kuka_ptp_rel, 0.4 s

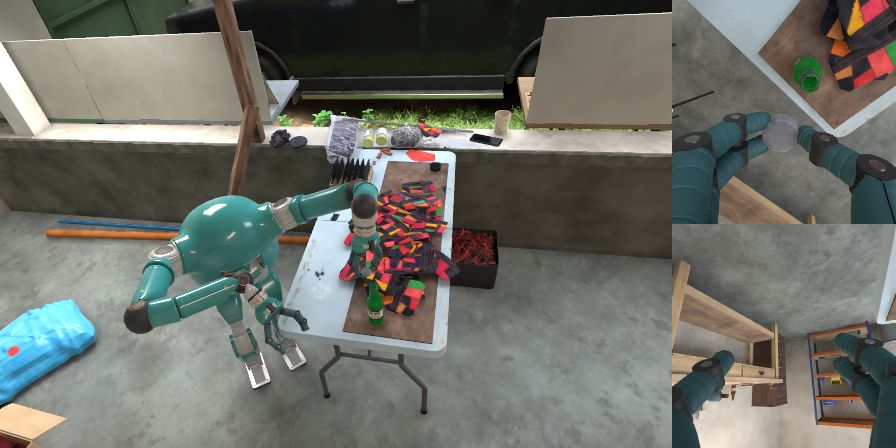R joints 135 52 -83 118 55 -71 -7, 567 47 169, 70 32 -64, -41 91 0, 85, tips 0 -52 146, 12 50 147, -12 50 147. L joints 144 80 -76 74 -71 112 122, 558 328 306, 7 -8 -99, -1 100 -9, 20, tips 0 18 144, 12 -19 146, -12 -19 146. Torso joints 289. Base. Camera 1388 -74 1312, -70 27 -66, 45 89 -11

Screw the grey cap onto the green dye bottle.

R: PTP_REL {A1 -0.02, A2 -10.54, A3 -1.50, A4 -9.38, A5 -3.18, A6 1.53, A7 0.69}
R: GRIP(85.7)
L: PTP_REL {A1 4.85, A2 -3.36, A3 3.54, A4 8.40, A5 6.05, A6 -0.23, A7 20.27}
L: GRIP(4.9)
